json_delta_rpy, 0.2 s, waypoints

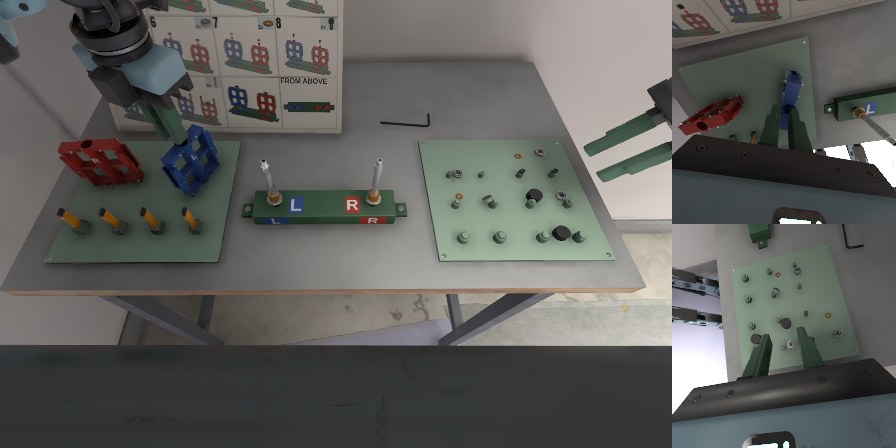R 492 -369 93, 0 62 -79, 100 1 1, 36. L 532 233 107, 0 1 -100, -41 -91 -1, 13. Base. Head 0 60. Camera 191 0 436, 50 0 -87, 0 -100 0

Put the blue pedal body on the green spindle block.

{"right": {"position": {"x": -0.1, "y": 0.5, "z": 0.6}}, "left": {"position": {"x": -2.0, "y": -6.0, "z": -10.0}, "rotation": {"roll": 0.0, "pitch": 0.0, "yaw": 1.0}}, "base": {"forward": 0.0, "left": 0.2, "turn_left": 0.0}, "head": {"pan": 0.1, "tilt": -0.1}}
